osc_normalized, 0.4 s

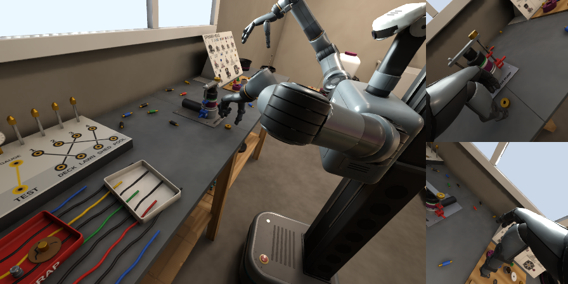R 479 -355 294, 0 0 -100, 100 0 0, 96, tips 17 -13 122, 29 106 123, 6 107 125, -18 107 121. L 478 -21 51, 3 -2 -100, -90 44 -3, 49, tips 17 -14 124, 27 -80 125, 6 -79 125, -13 -40 67. Base. Camera 365 735 442, 18 -80 -57, -94 -30 13

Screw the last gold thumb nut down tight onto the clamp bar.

[0.000, 0.000, 0.000, 0.000, 0.000, 0.000, -1.00, 0.000, 0.000, 0.000, 0.000, 0.000, 0.000, 0.000, 0.000, 0.000, 0.000, 0.000, 0.000, 0.016, -0.002, -0.087, 0.000, 0.000, 0.000, 0.16, -0.006, -0.030, 0.000, 0.002, 0.030, -0.003, 0.000, 0.031, 0.000, 0.000, 0.000, 0.000, 0.000, 0.000, 0.000]
